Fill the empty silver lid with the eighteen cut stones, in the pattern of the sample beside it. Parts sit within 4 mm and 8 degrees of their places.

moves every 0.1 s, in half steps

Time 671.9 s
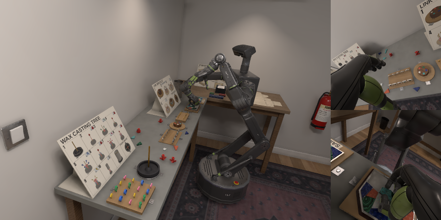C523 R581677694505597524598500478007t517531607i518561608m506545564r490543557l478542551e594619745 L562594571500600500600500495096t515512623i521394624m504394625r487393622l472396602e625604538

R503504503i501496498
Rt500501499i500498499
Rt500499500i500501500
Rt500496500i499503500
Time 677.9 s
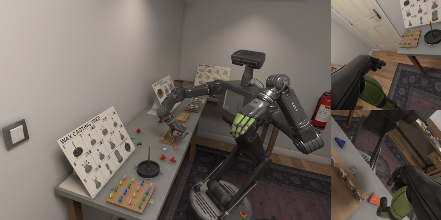C523 R532669523501600501600499506016t517525607i517569608m506544574r490540566l479539559e531617587 L586594429500600500590500544096t515512623i521394624m504394625r487393622l472396602e657604431

R495562489498510501500
R500556500
R501538502499504502500
R501518502
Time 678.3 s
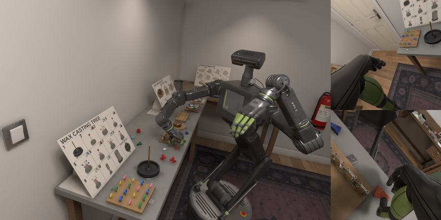C523 R531680522500600500600500501016t517525607i517569608m506544574r490540566l479539559e533622585 L586594429500600500590500544096t515512623i521394624m504394625r487393622l472396602e657604431

R501506502 L502502501
hold
hold
R501502502
R500504500500504500500
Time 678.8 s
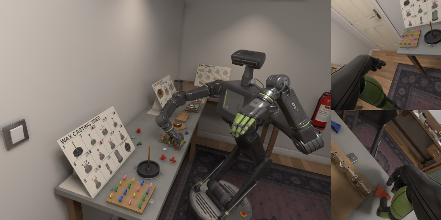C523 R531681521500600500600500501016t517525607i517569608m506544574r490540566l479539559e533623585 L586594429500600500590500544096t515512623i521394624m504394625r487393622l472396602e657604431

R501508498500508500500
R501510498500506500500
R501512502
R501512502e501496496
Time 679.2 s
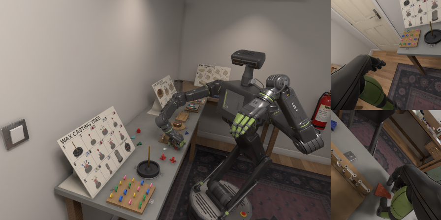C523 R531683521500600500600500497016t517525607i517569608m506544574r490540566l479539559e534624585 L586594429500600500590500544096t515512623i521394624m504394625r487393622l472396602e657604431

R501512502e501496496
R501512502e501498496
R501512504
R501510502
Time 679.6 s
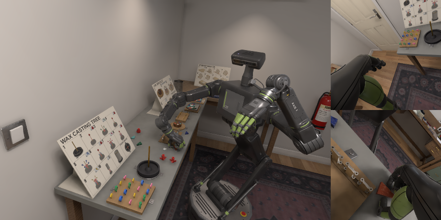C523 R531685521500600500600500497016t517525607i517569607m506544574r490540566l479539559e534624585 L586594429500600500590500544096t515512623i521394624m504394625r487393622l472396602e657604431

R501512502
R501500504
hold
hold
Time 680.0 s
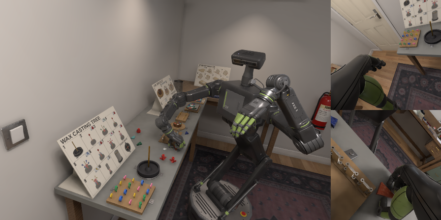C523 R531685521500600500600500497016t517525607i517569608m506544574r490540566l479539559e534624585 L586594429500600500590500544096t515512623i521394624m504394625r487393622l472396602e657604431

R501502502
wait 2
R501498502
R501494502498500499500t500505500i500495501
hold
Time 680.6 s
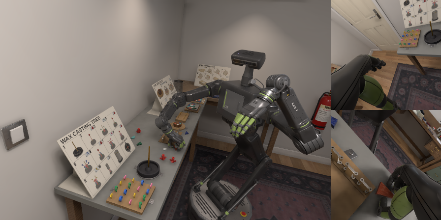C523 R531684521500600500600500497015t517526607i517568608m506544574r490540566l479539559e534624585 L586594429500600500590500544096t515512623i521394624m504394625r487393622l472396602e657604431

R501500504500500500500i501495500
Rt500502500i501494500
Ri501494500
Rt500498499i500499499
